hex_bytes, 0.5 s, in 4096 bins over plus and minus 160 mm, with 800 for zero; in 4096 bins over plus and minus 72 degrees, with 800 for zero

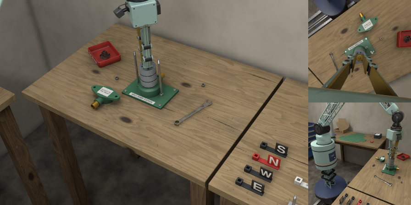R -93 843 1184, 0 100 0, -25 0 97, 26. Camera 997, -5 66 75, 100 8 0

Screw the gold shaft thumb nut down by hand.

7FD7FD801800807CE5EBF
